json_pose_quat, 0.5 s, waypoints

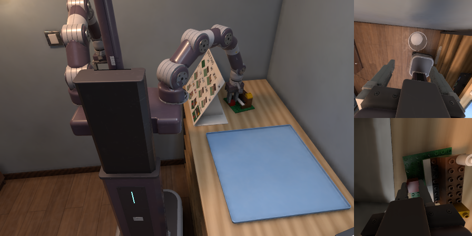R 397 -516 41, 11 4 -99, 32 -95 0, 31. L 477 226 196, 0 0 -100, 0 -100 0, 94. Base. Camera -848 -235 886, 79 3 -62, 1 -100 -4
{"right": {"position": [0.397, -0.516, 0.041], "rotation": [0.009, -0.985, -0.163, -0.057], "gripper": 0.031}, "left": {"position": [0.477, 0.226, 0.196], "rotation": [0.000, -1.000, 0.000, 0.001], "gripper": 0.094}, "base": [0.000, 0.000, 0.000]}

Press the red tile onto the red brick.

{"right": {"position": [0.397, -0.516, 0.049], "rotation": [0.011, -0.986, -0.159, -0.057], "gripper": 0.046}, "left": {"position": [0.477, 0.225, 0.197], "rotation": [0.000, -1.000, 0.000, 0.000]}, "base": [-0.001, 0.000, 0.000]}
